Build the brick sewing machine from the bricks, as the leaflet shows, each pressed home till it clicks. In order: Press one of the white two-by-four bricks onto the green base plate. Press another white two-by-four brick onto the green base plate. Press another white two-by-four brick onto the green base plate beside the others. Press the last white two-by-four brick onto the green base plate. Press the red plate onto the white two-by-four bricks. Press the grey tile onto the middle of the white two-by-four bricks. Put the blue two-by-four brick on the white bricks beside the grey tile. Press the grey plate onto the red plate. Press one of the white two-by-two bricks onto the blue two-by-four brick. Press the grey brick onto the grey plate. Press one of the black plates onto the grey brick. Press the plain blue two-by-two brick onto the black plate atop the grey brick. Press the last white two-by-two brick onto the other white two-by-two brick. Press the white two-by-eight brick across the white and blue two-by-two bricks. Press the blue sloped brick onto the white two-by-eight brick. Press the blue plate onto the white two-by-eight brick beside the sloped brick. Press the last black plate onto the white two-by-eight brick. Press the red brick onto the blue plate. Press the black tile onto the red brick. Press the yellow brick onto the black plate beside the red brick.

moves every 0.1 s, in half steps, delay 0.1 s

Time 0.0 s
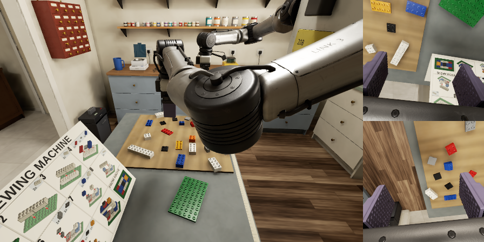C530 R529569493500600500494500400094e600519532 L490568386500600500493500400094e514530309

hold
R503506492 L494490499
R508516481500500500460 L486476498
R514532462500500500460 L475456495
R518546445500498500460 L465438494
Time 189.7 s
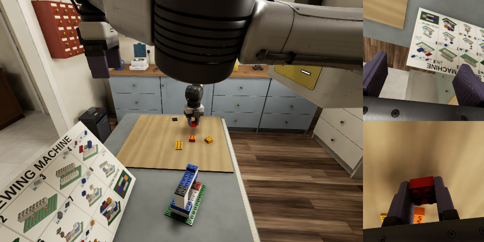C530 R514626456500600500597500524030e552545519 L450531366500600500503500400094e503503307

R487460391500520500500
R487464391500520500500
R489464391500522500500
R489466391500522500500
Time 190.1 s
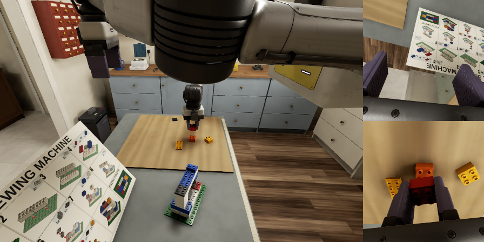C530 R511617433500600500600500509030e541553507 L450531366500600500503500400094e503503307

R489468393500520500500
R487468391500520500500e442524408
R489468391500520500500
R489470391500520500500
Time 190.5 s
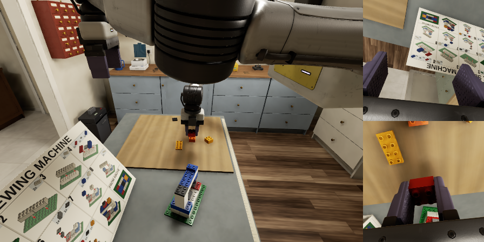C530 R509610410500600500600500493030e529560489 L450531366500600500503500400094e503503307

R488472389498520500500
R488474389498520500500
R488476389500520500500
R488476389500520500500
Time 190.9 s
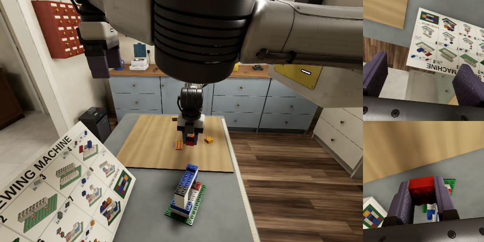C530 R507604387500600500598500478030e520564467 L450531366500600500503500400094e503503307

R486478389500520500500
R487484391500518502500
R489494397498514502500
R492510414498508500500
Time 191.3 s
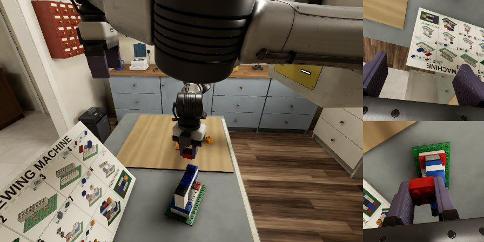C530 R504600363500600501593500464030e516564443 L450531366500600500503500400094e503503307

R493524440
R496532470
R501530492
R500520500
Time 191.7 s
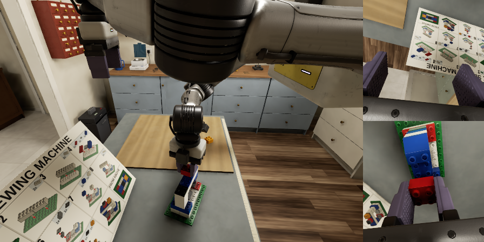C530 R503604349500600500592500461030e517565430 L450531366500600500503500400094e503503307

hold
hold
hold
R500500502
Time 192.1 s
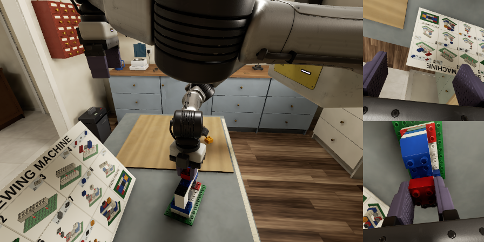C530 R503606349500600500592500461030e517565429 L450531366500600500503500400094e503503307

hold
hold
hold
R500508500
R500514500
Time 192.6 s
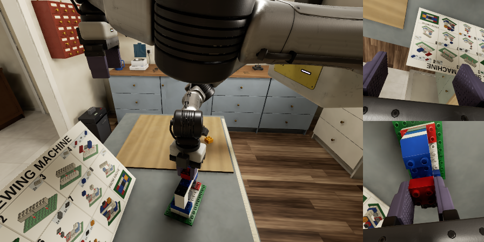C530 R503606349500600500592500461030e517565430 L450531366500600500503500400094e503503307

R500512500
R500506500
R500504498
R500502496
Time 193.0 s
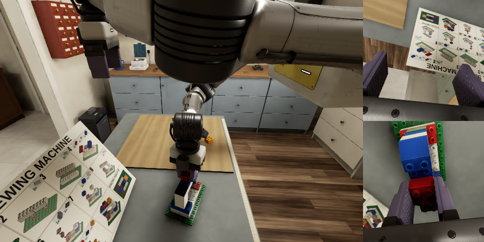C530 R503608349500600500592500461030e518566430 L450531366500600500503500400094e503503307

R502500498
R504500502
R501500506
R497502506
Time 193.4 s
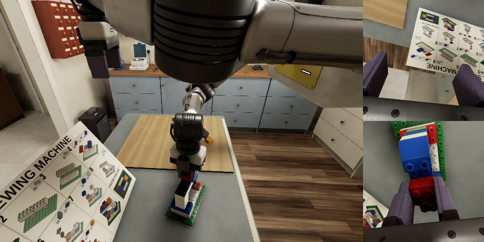C530 R503608349500600500592500461030e518566429 L450531366500600500503500400094e503503307

R496500500
R497500494
R500502496
R502506500
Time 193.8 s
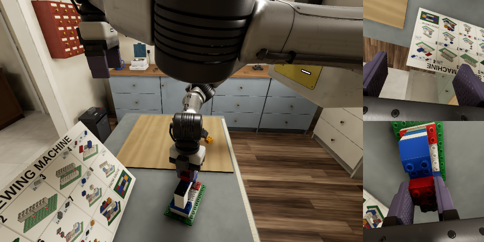C530 R502608349500600500592500461030e518566429 L450531366500600500503500400094e503503307

R502510502
R502514502
R502516502
hold
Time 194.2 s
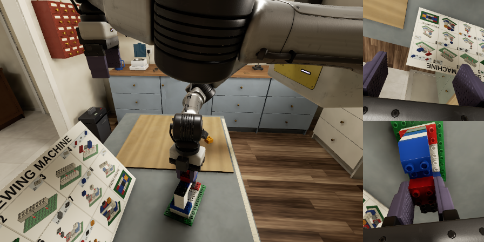C530 R502609349500600500592500461030e518566429 L450531366500600500503500400094e503503307

hold
R502506502
R500502500502502500510
R500500500502502500509
R500500500500500500500
Re494494503
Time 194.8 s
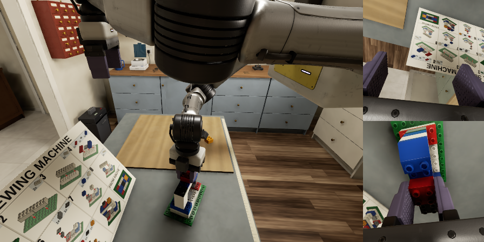C530 R502609349500600500592500461030e518566429 L450531366500600500503500400094e503503307

hold
hold
hold
hold
R500484500
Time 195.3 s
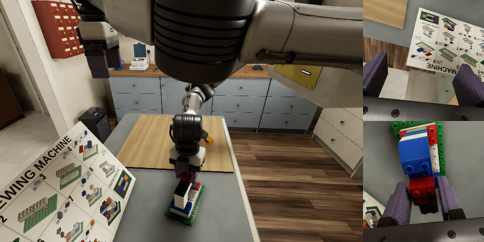C530 R503609349500600500592500461039e518566429 L450531366500600500503500400094e503503307

R500466502500500500504
R497448512
R496442531
R492458565500496500500
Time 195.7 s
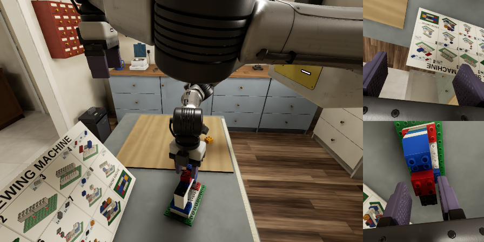C530 R503604349500600500592500461039e516564430 L450531366500600500503500400094e503503307

R490482596500492500500
R489502612502490500500
R489510612502486500500
R489514610500486500500
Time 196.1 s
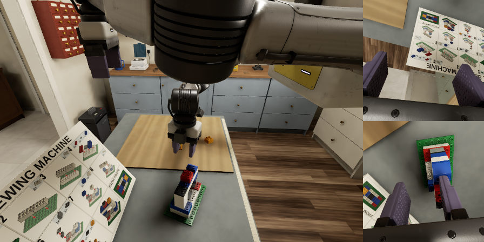C530 R500597368500600500594500465043e514563447 L450531366500600500503500400094e503503307

R489516610500486498500
R489516610502486498500
R487518608500486500500
R487520610500486500500
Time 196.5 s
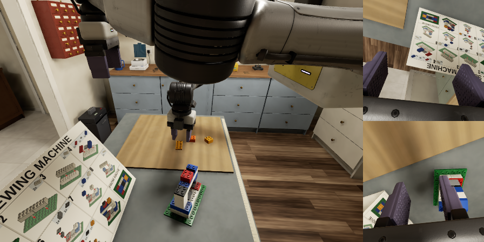C530 R498600391500600500597500476043e518561470 L450531366500600500503500400094e503503307

R489522612500486500500
R489522608500486500500
R489522608502486500500e540468582
R489522608502486500500
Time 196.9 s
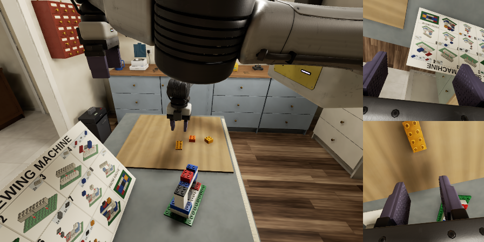C530 R495605414500600500599500486043e527557490 L450531366500600500503500400094e503503307

R487524608500486500500
R489526608500486500500
R489526608500486500500
R489526608500486500500
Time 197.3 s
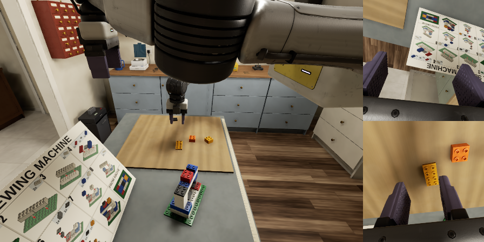C530 R493610437500600500600500496043e536551505 L450531366500600500503500400094e503503307

R489528608500486500500
R489528608500486500500
R489530606500486500500
R488530602500488500500
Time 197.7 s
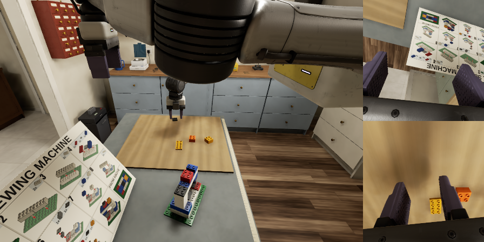C530 R490616460500600500600500507043e545545515 L450531366500600500503500400094e503503307

R490532598500490500500
R492530584500494500500
R492528567
R495524545502498502500
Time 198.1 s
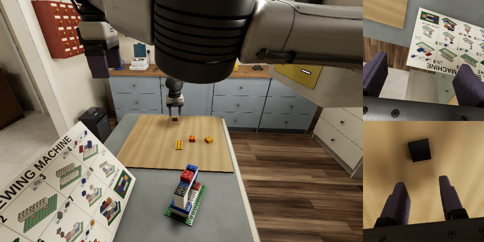C530 R488622479501600500599499514043e551543520 L450531366500600500503500400094e503503307

R497520527
R499510512
hold
hold
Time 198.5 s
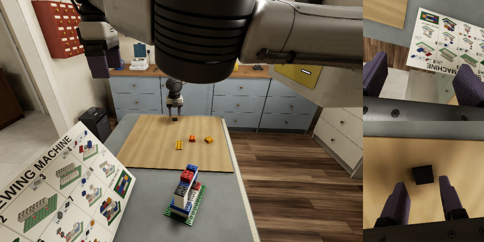C530 R487626488500600500599500515043e552543520 L450531366500600500503500400094e503503307

hold
R500512498
R500522500
R500534500e491510491
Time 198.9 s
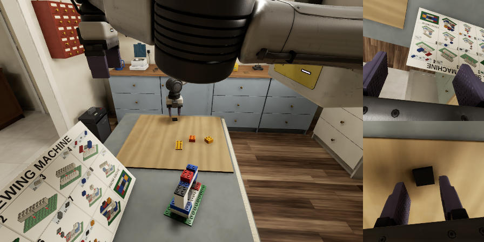C530 R487628488500600500599500515043e552543520 L450531366500600500503500400094e503503307

R500536500
R500532498
R500522500500502500500
R500512500
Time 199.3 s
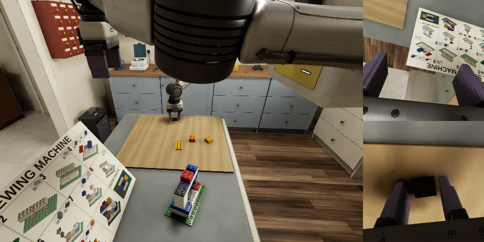C530 R487634487500600500599500515043e550546518 L450531366500600500503500400094e503503307

hold
hold
R500500500500500500460
R500500500500500500460
R500500500500500500460
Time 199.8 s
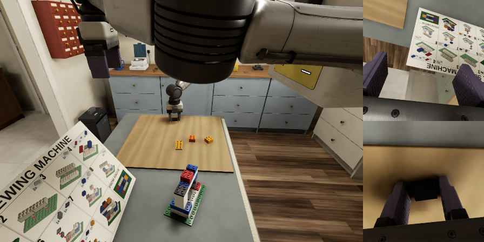C530 R487636487500600500599500514043e550547517 L450531366500600500503500400094e503503307

hold
R500500500500500500464
hold
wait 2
R503490488
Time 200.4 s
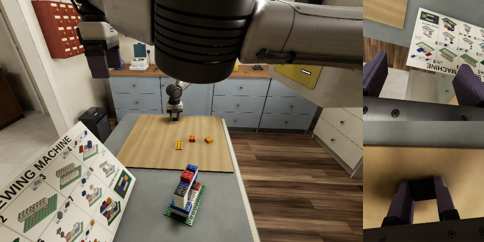C530 R487636487500600500599500514031e550547517 L450531366500600500503500400094e503503307

R505478473
R504470449500502500500
R505466429500506500500
R509462408500508500500
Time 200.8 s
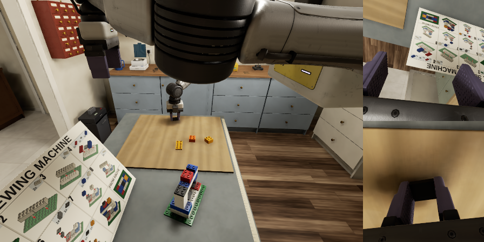C530 R488633484500600500599500514031e550546517 L450531366500600500503500400094e503503307

R511462396498512500500
R511462392498514498500
R511464390500514498500
R511466390500514500500
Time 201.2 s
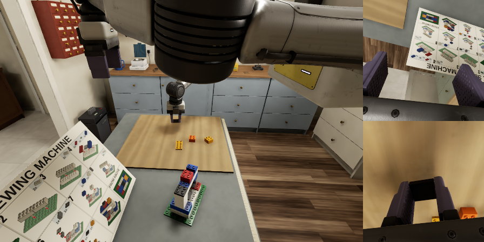C530 R490624461500600500600500506031e546548514 L450531366500600500503500400094e503503307

R511468390500514500500e456520455
R511468390500514500500
R511470390500514500500
R511470390500516500500
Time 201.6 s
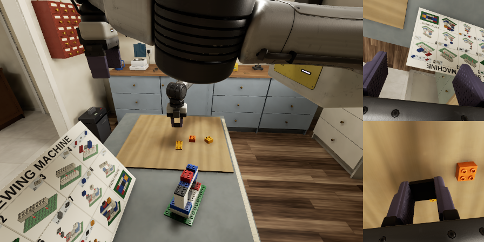C530 R493617438500600500600500495031e537553504 L450531366500600500503500400094e503503307

R513470390500516500500
R511472388500514500500
R511474388500514498500
R512474388498514498500
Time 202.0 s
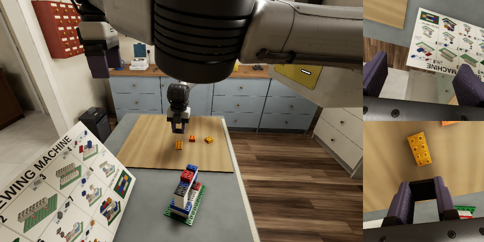C530 R495610414500600500599500484031e528559489 L450531366500600500503500400094e503503307

R513474390498514500500
R513476390500514502500
R511476388500514500500e467508397
R512478386500514500500e473504394
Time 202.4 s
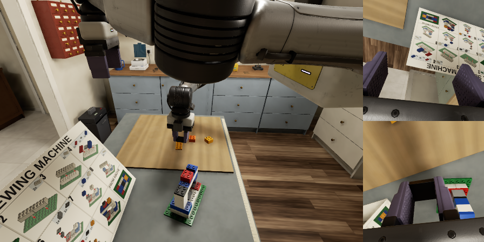C530 R498605391500600500596500473031e520564469 L450531366500600500503500400094e503503307

R512482388500514500500e481502392
R513486390500512500500
R511490394498512500500
R509496408
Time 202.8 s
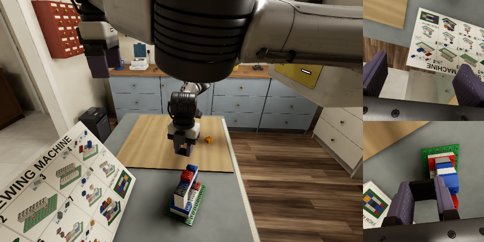C530 R500601367500600500593500464031e516564446 L450531366500600500503500400094e503502307

R507502425
R506512451500502500500
R505516471
R503512490
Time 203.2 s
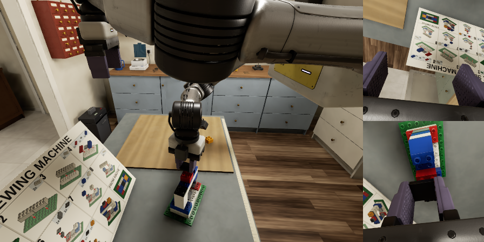C530 R502601350500600500592500460031e516564430 L450531366500600500503500400094e503502307

R500504498
hold
hold
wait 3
R500508500
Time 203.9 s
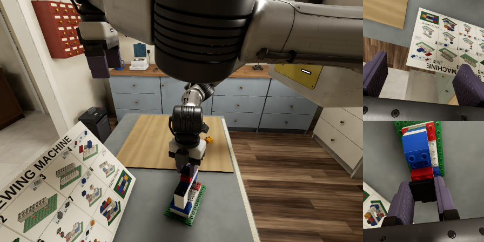C530 R502603349500600500592500460031e517564429 L450531366500600500503500400094e503502307

R500514500500498500500
R500512502
R500506500
R500502498
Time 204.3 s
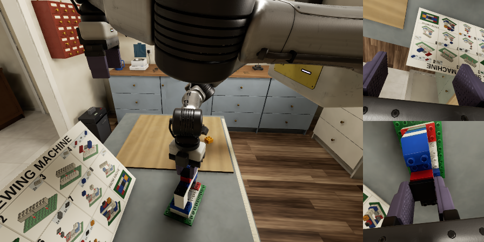C530 R502605349500600500592500461031e517565429 L450531366500600500503500400094e503502307

R500502496
R502502498
R504502502
R502502504
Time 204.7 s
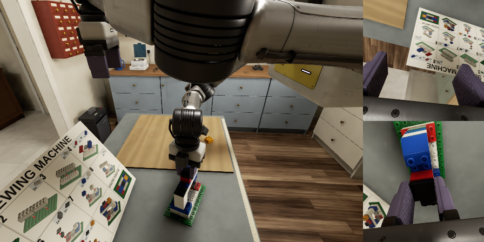C530 R502605349500600500592500461031e517565429 L450531366500600500503500400094e503502307

R498502504
R496502500
R498500498
R500504498
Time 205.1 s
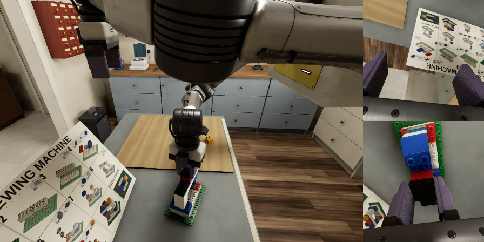C530 R502605349500600500592499461031e517565429 L450531366500600500503500400094e503502307

R500506500
R500512500
R500516500
hold
hold
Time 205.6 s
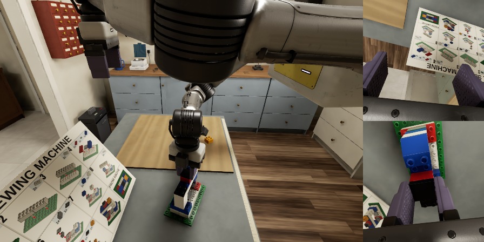C530 R502606349500600500592500461031e518565429 L450531366500600500503500400094e503502307

R500506500
R500502500500500502510
R500500500500500500509
R500500500500500500500
hold
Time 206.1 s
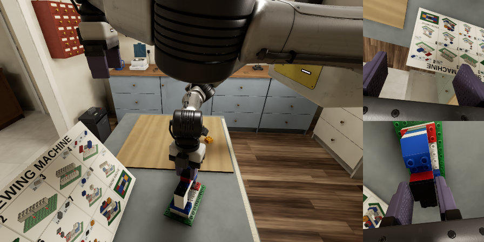C530 R502606349500600500592500461039e518565429 L450531366500600500503500400094e503503307

hold
hold
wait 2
R500484502
R503470510500502500504
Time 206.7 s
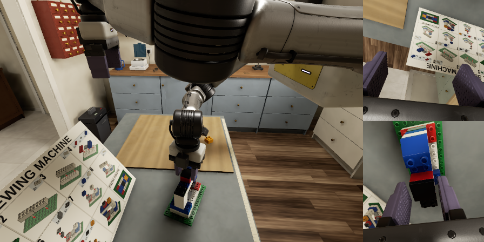C530 R502606349500600500592500461040e518565429 L450531366500600500503500400094e503502307

R512468535500504500500
R524480566500510500500e496506567
R533498593500516500500e493500594
R537510604500522500500e505504606
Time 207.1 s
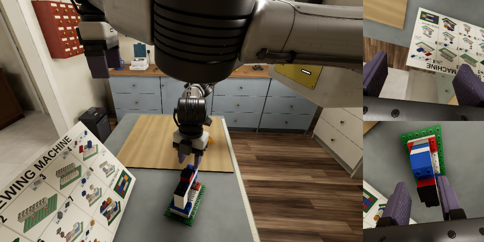C530 R506600358500600500590500456044e517565436 L450531366500600500503500400094e503503307

R539520606500524500500e523516608
R543526606502524498500e537522604
R541530606502524498500e545520603
R539532606500524500500e551516605
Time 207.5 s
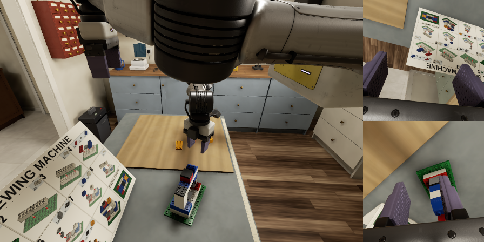C530 R514604381500600500581500442044e520568459 L450531366500600500503500400094e503503307

R539536604500524500500e555510604
R541536604502524498500
R539538602500524498500
R536540600500524500500
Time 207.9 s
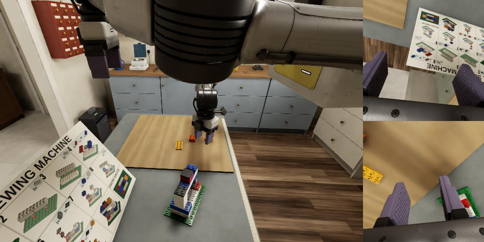C530 R522611403500600500569500428044e532570481 L450531366500600500503500400094e503503307

R536542598500524500500
R535542592502522500500
R530542579502516500500e568486564
R524538562500510500500
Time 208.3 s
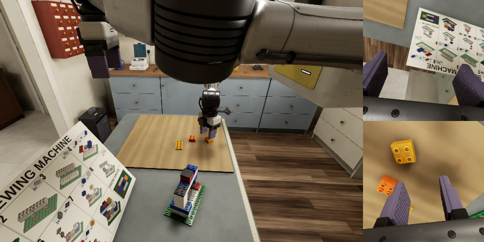C530 R530620423500600500557500418044e547567500 L450531366500600500503500400094e503503307

R515532542
R507524525
R503514510
hold
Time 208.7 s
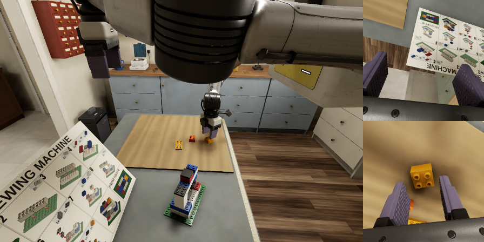C530 R532626431500600500554500416044e555565508 L450531366500600500503500400094e503503307

hold
hold
R500508500
R500518500
R500528500
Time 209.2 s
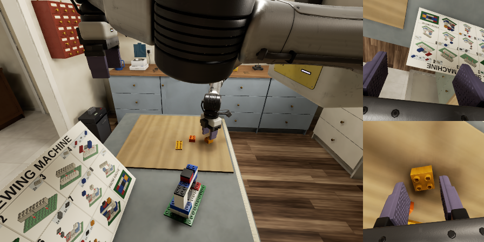C530 R533628431500600500554500416044e556565508 L450531366500600500503500400094e503503307

R500530500
R500526502
R500518502
R500510502
